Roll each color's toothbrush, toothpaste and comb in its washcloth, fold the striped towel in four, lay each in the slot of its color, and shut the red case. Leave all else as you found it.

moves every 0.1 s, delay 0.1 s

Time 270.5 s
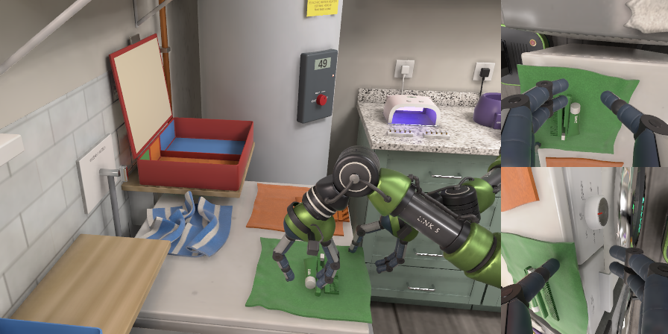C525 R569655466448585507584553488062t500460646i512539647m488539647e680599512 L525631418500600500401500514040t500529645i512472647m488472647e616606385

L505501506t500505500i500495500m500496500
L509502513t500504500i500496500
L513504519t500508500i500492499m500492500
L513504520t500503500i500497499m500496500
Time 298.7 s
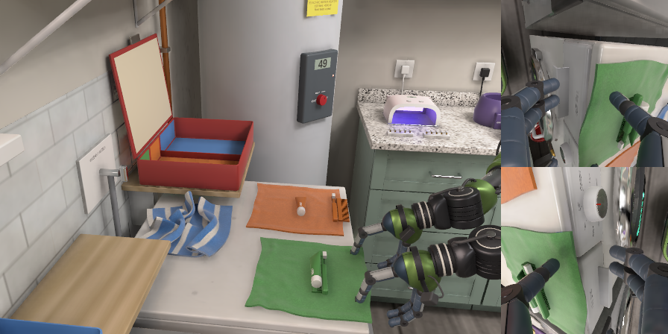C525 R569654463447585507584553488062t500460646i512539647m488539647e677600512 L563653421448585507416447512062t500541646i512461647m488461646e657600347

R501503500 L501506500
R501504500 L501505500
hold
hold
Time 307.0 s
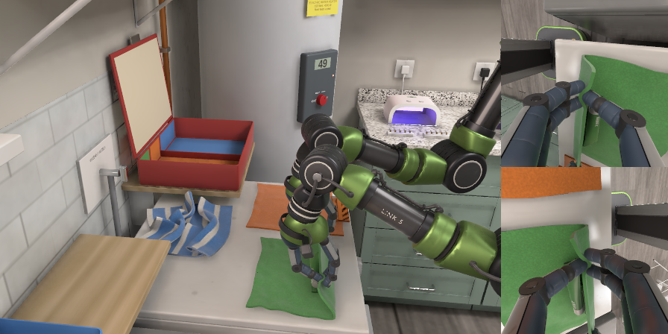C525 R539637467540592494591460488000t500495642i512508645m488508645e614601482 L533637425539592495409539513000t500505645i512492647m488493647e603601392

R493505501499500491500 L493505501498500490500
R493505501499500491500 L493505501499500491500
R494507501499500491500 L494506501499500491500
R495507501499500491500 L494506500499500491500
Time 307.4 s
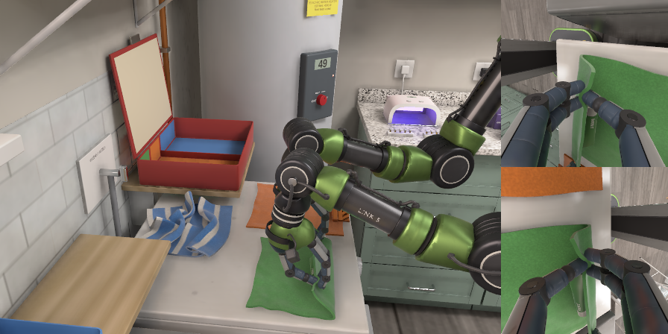C525 R536639467550586493585449488000t500495642i512508645m488508645e607598481 L530639425550587493414550512000t500505645i512492647m488493647e595598394

R495507501499500492500 L495507500499500491500
R496507501499500492500 L495507500499500492500
R497504501499500495500 L497505500
hold
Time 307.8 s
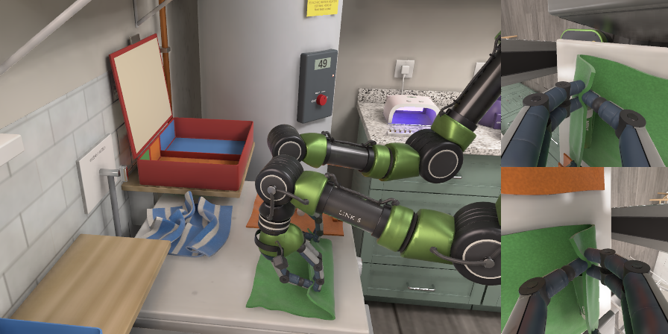C525 R534642468559580492580440489000t500495642i512508645m488508645e601594481 L529642426559580492420559511000t500505645i512492647m488493647e590595396

R501500500
L502499500
hold
hold
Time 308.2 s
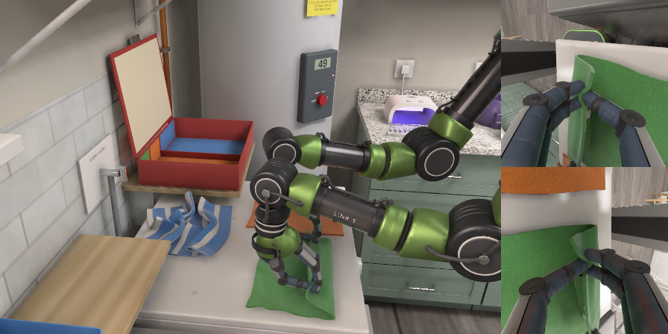C525 R534642468560580492579440489000t500495642i512508645m488508645e601594481 L528642426559580492421560511000t500505645i512492647m488493647e590595396

hold
hold
R499503501499500495500 L499503500499500495500
R497506501499500491500 L497507500499500491500
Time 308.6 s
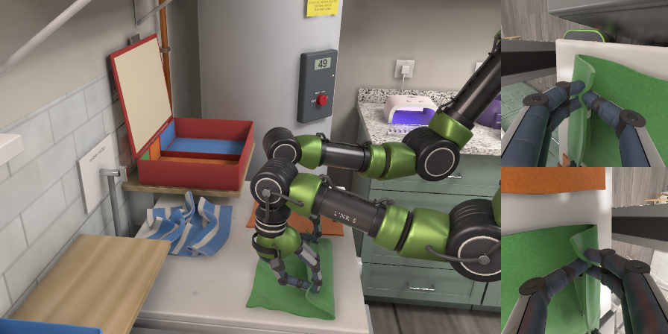C525 R534643468560580492579440489000t500495642i512508645m488508645e600594481 L528642426559580492421560511000t500505645i512492647m488493647e589594396

R496508501499501490500 L496509500498499489500
R496506500499501492500t500506497i500493497m500493497 L496507500499499492500t500485492i500514493m500514493
R498503500t500504499i500496498m500495498 L498504500499500495500t500490495i500510495m500510495
R499500500t500502500i500497499m500496499 L499500500t500499499i500504498m500503498
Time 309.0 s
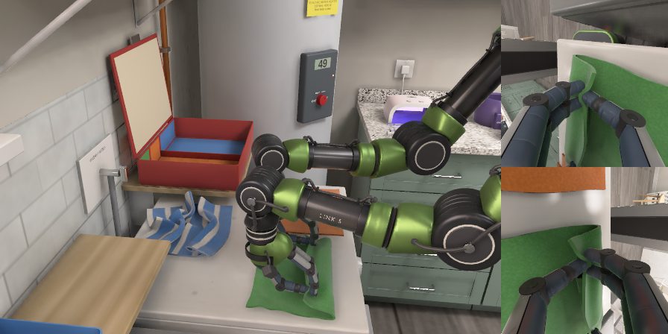C525 R533645468568572490571431490000t500495642i512508645m488508645e593589481 L527645426568572491428569509000t500505645i512492647m488493647e582590398

R500499501t500499501i500499500m500498500 L500499500t500510500i500494499m500493499
R499499501t500493502i500503500m500503500 L499499500t500506501i500499499m500498499
R498499501t500488503i500508501m500508501 L498499500t500514501i500491499m500490499
R496498500t500490502i500506501m500506500 L496498500500500501500t500506501i500496500m500495500
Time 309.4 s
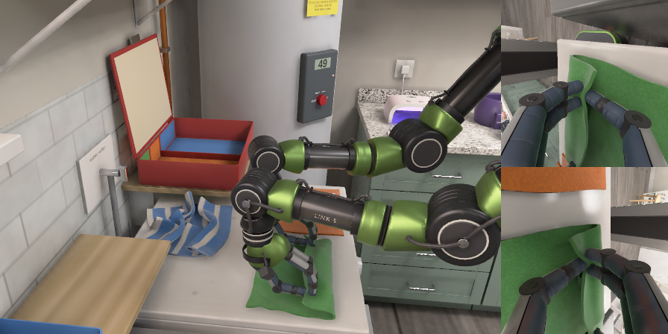C525 R532645468569572490571431490002t500491644i512510645m488510646e592589481 L526645426569572490429570509005t500511645i512489646m488489646e581589399

R495497500500500501500t500491501i500507501m500508500 L495497501t500507500i500492500m500493500
R494496501500500502500m500505500 L494496501501500503500
R493495501500500505500t500495500i500505500m500505500 L493494501501500505500t500504499i500495500m500496500
R492492501501500507500t500496500i500504500m500504500 L492492501501500508500t500504500i500496500m500496500
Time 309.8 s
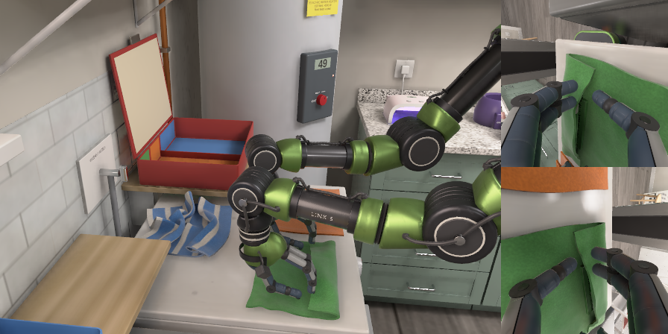C525 R530644468568573490572431490021t500481645i512518647m488518646e591588481 L524644426568573491428568510021t500520646i512482646m488482646e580588399

R490490501502500511500 L490490501501500511500
R488488502502500514500i500502500 L488489502502500514500
R488489502502499516500 L488490502502500516500
R488492502502499517500 L488492502502500516500m500499500
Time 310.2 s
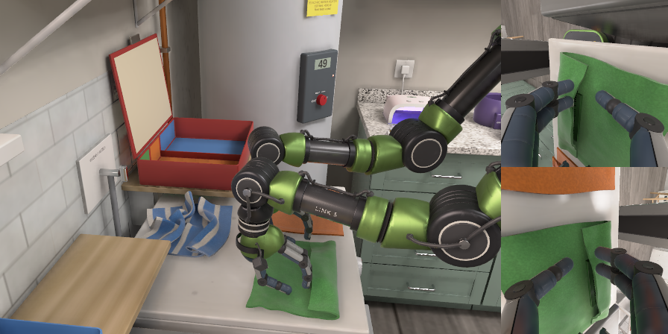C525 R525641469557582492581442488027t500477645i512521646m488521646e595591481 L520641427557582492419558511027t500523645i512479646m488479646e584591398

R489495501502500516500 L489494502502500516500
R489497501502500515500 L489497501502500515500
R489499501502500514500 L489499501502500515500
R489500502502500514500 L489500501502500514500
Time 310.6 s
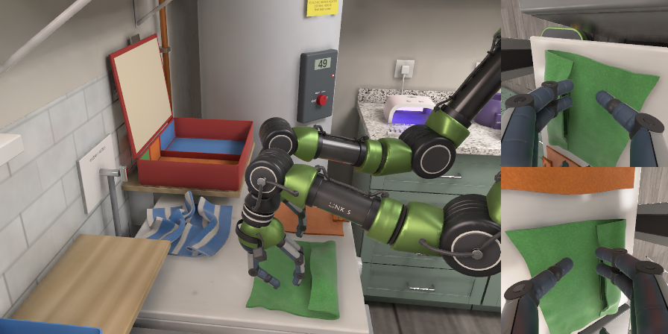C525 R521640469541591494590459488027t500477645i512522646m488521646e600594481 L515640427541591494410541512028t500523646i512478646m488478646e589594396

R490501502502500514500 L490501501502500514500
R490502502502500515500 L490502502502500514500
R491504501502500515500 L490504502502500515500
R491505501502500515500 L491505501502500515500
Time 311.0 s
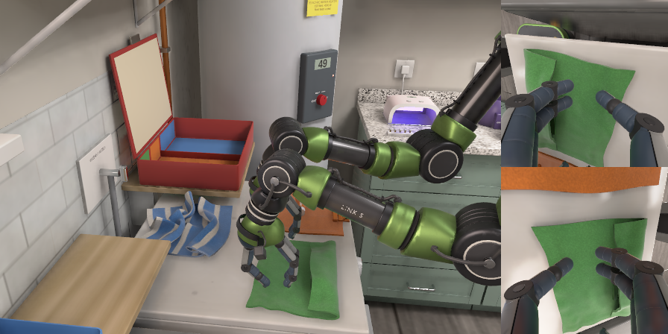C525 R516641470524597496596475487027t500477645i512522646m488521646e605597481 L511641428525597497404525513028t500523646i512478646m488478646e594597395

R491507501502500514500 L491507501502500514500
R491508501502500513500 L492508501502500513500
R494506501501500509500 L494506501501500510500
R498503500501500505500
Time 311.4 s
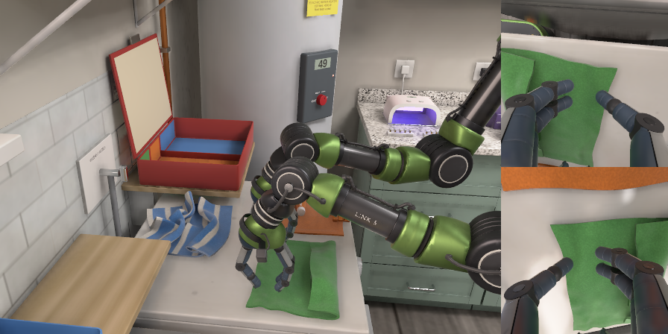C525 R512643471508600499599491486027t500477645i512522646m488521646e610599482 L507644428508600499401508513028t500523646i512478646m488478646e599600393

hold
hold
R501499500
hold
hold
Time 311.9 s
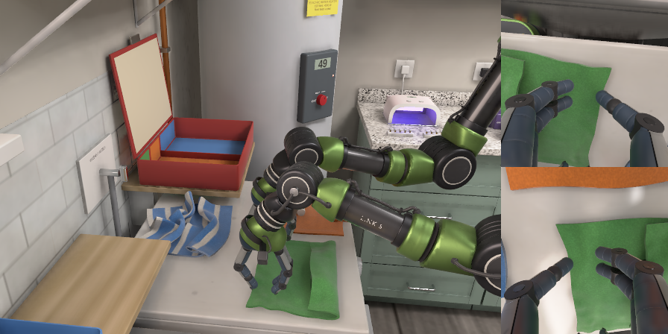C525 R512644471506600499599494486027t500477645i512522646m488521646e611600482 L506644429505600499401505513028t500523646i512478646m488478646e599600393

hold
R502499500
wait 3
R501503500500500502500 L499502500501500502500
R500506499500500504500 L498506500501500504500
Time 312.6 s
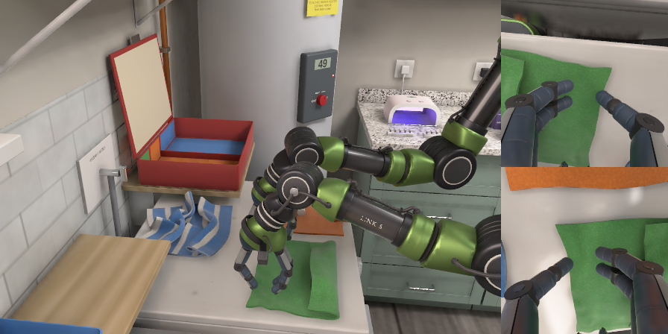C525 R512644471505600499599495486027t500477645i512522646m488521646e611600482 L506644429505600499401505513028t500523646i512478646m488478646e600600393

R501508499500500505500 L497508500501500504500
R500508499500500505500 L498508500501500503500
R501507500 L499506501
R501507500 L500507500500500501500
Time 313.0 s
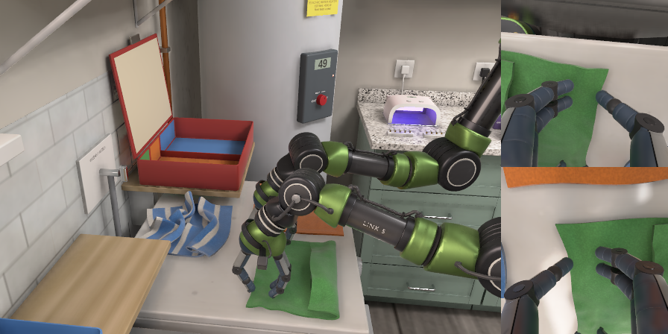C525 R512647470500600499599500486027t500477645i512522646m488521646e614601482 L505647429501600500401501513028t500523646i512478646m488478646e601601392

R501506500 L500506500
R501505500 L501505500
hold
R501501500
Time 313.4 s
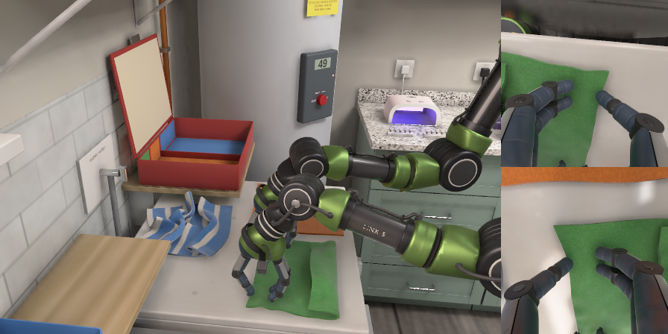C525 R512649471500600499599500486027t500477645i512522646m488521646e615601482 L505649429501600500401501513028t500523646i512478646m488478646e601601392

L501500500
hold
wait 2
R501501500 L501500500
R501502500 L501501500
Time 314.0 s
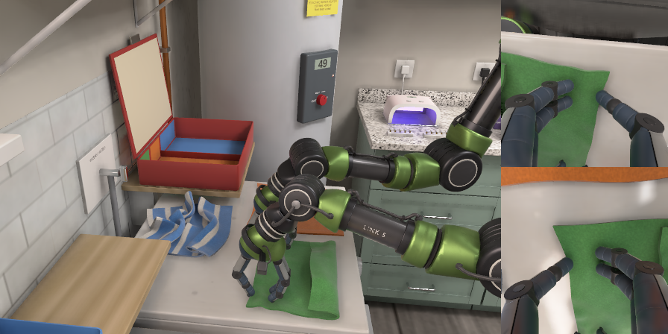C525 R512649471500600499599500486027t500477645i512522646m488521646e615601482 L505649429501600500401500513028t500523646i512478646m488478646e601601392

R501503500 L501503500
R501503500 L501503500
R501503500
Rt500501500i500499500 L501502500t500498499i500501500m500501500
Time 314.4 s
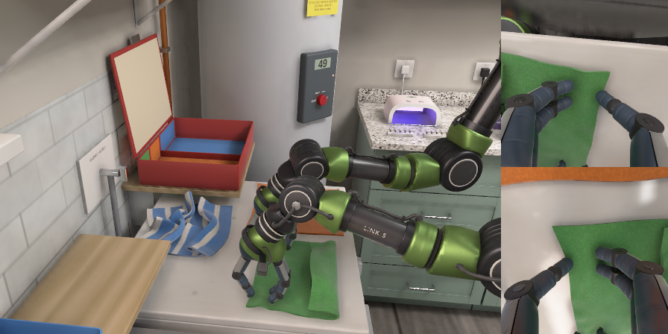C525 R512650470500600499599500486027t500477645i512521646m488521646e615601482 L505650429500600500401500513027t500523645i512478646m488478646e601601392

R502502500t500505498i500496499m500497499 L502502499t500495498i500503499m500503499
R503502500t500510497i500492498m500493498 L503502499t500490497i500507498m500507498
Rt500514495i500489497m500489497 Lt500486495i500511497m500511497
R504502499t500512496i500491498m500490498 L504501499t500488495i500510497m500510497
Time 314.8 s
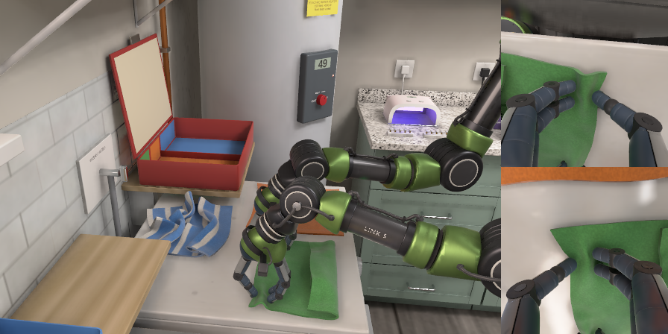C525 R512650471500600499599500486012t500486642i512515644m488515644e615602482 L505650429500600500401500513012t500513642i512485644m488484644e602601392

Rt500508497i500493498m500492498 L504501500t500491497i500508498m500508498
R504501499t500506499i500493499m500494499 L504501500i500506499m500506499
R504501500t500506499m500495499 L503501500t500496500
R504502500t500506498i500493498 L503501499t500495499i500505499m500505499
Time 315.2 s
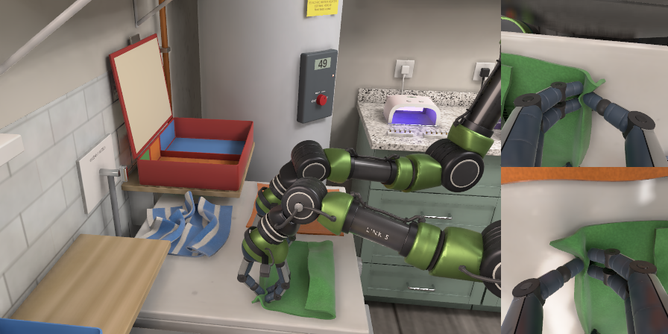C525 R513650470499600500599500486003t500491642i512512644m488509643e616602482 L506651429500600500401500513000t500507641i512490643m488490643e602601392

R504502500t500508498i500492498m500495499 L504501499i500505499m500505499
R504502500t500508497 L504502499t500494498i500506498
R505502499i500492498m500495499 L504502499m500506498
Rt500509496m500495498 L504502499t500493498i500506498
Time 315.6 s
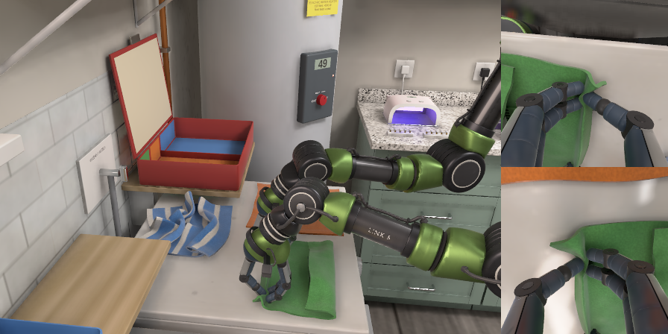C525 R514650470499600500599501486002t500491642i512511644m488508644e617602482 L507651429500600500401500513000t500507641i512491644m488491644e603602392

R505503499i500492497m500495498 L504502499
R505503500m500495498 L504502499
R505502500 L504502499t500493497i500507498m500506498
R504502500i500493498
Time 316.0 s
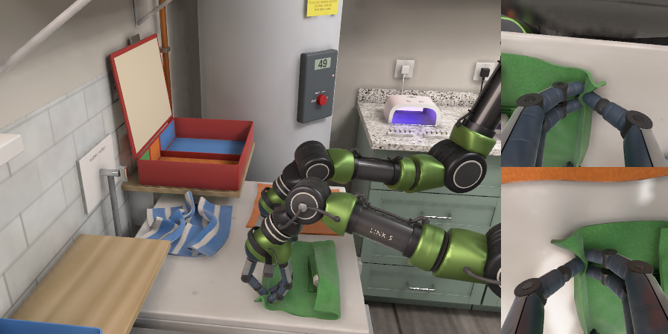C525 R515651470499600500599501486001t500491642i512509644m488508644e618602482 L508651429500600500401500513000t500507642i512491644m488491644e604602391

L503503499m500507498
hold
R502503500 L502502499t500492497
hold
hold
Li500507497
hold
Li500508497
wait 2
R503500500 L502500499m500507497
R503497500500500499500 L502498499
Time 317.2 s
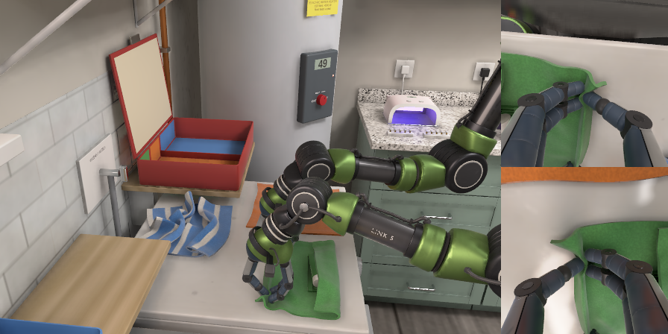C525 R515651470499600499599501486000t500491642i512509644m488508644e618603482 L508650429500600500401500513000t500507642i512491644m488491644e604602391

R503494500 L503495499
R502492500 L503492499
R503490500 L503490499
R504489500501500500500m500494498 L504489499500501501500t500491496
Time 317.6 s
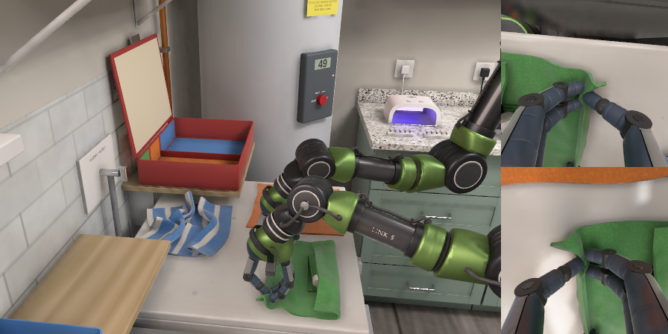C525 R516649470500600499599500486000t500491642i512509644m488508644e618603482 L509649428501600500401500513000t500507642i512491645m488491644e605602391

R505488499 L505488499
R506487499501500501500 L506488499500500501500
R508486499500500502500 L507486498500500502500
R510485499500500503500i500493498 L509486498500500503500m500508497
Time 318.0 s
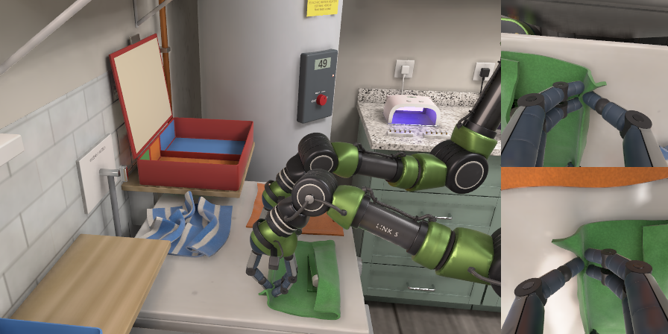C525 R517645470500600500599501486000t500491642i512509644m488508644e619603482 L510645428499600500401499514000t500507642i512491645m488491644e606603391

R511486499500500503500 L511485498500500504500
R512487499501500503500 L513487498500500503500
R512488499501500504500 L513488498501500503500
R513490499501500504500t500510496 L513490498501500504500
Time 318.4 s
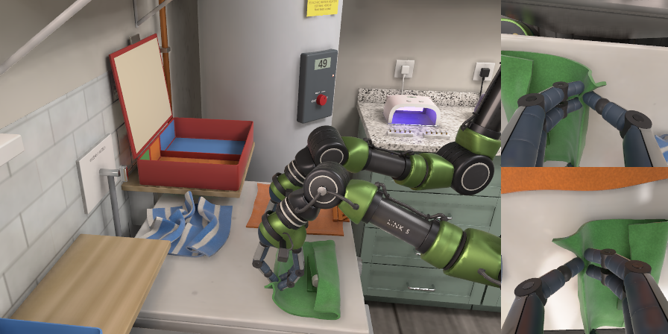C525 R520640469496600501599504487000t500491642i512508644m488508644e624604483 L513640427495600500401495514000t500507642i512491645m488491645e611604389

R513491498500500504500 L513491499501500504500
R514491498500500504500 L513491499500500505500
R515491498501500505500i500493497m500493497 L514492498500500505500
R515492498501500505500 L515492497500500505500
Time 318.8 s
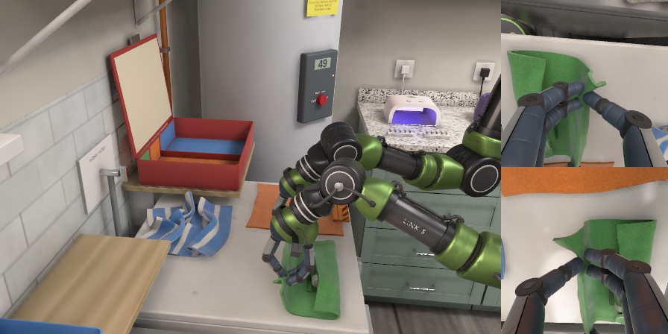C525 R525637469491600501599510486000t500491643i512508644m488508644e630606483 L518637427490599501401490514000t500507642i512491645m488491645e616606387

R516494498501500505500 L516494497501500505500
R515495498501500505500 L516495498501500505500
R511497499 L511497499501500504500
R506498499500500502500 L506498499
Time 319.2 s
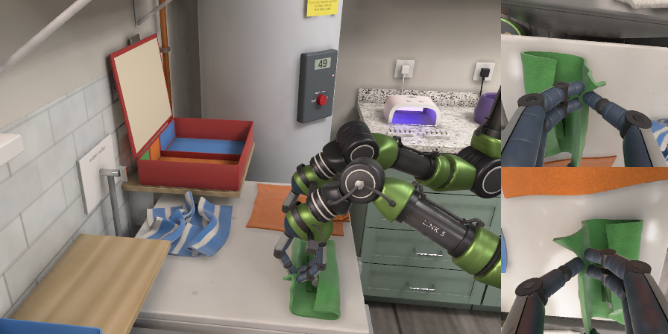C525 R530635468484599503598516487000t500491643i512508644m488508644e637607484 L523635426484599502402484514000t500507642i512491645m488491645e623607384

hold
hold
hold
hold
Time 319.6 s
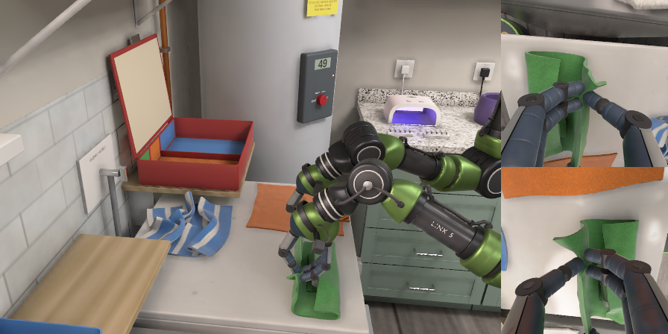C525 R530635468483599502598517487000t500491643i512508644m488508644e637607485 L523635426483598503402483514000t500507642i512491645m488492645e623607384

R503497500 L503496500
R505495500 L505494500
R506494500 L507492500
R506494500 L507492499
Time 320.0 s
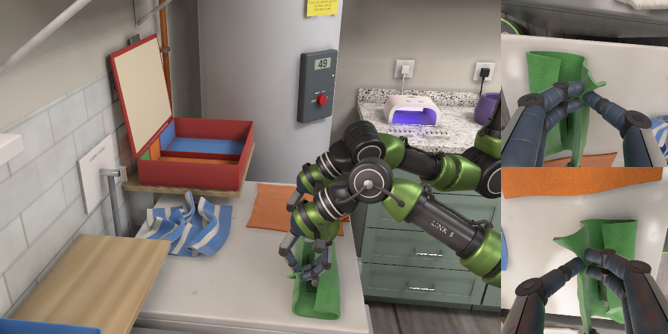C525 R531634468483599502598517487000t500491643i512508644m488508644e638607485 L524634426483598502402483514000t500507642i512491645m488492645e624607384

R506494500500500501500 L507492499
R507494500 L507493499
R507493499 L508493499
R508494499500500501500 L508494499
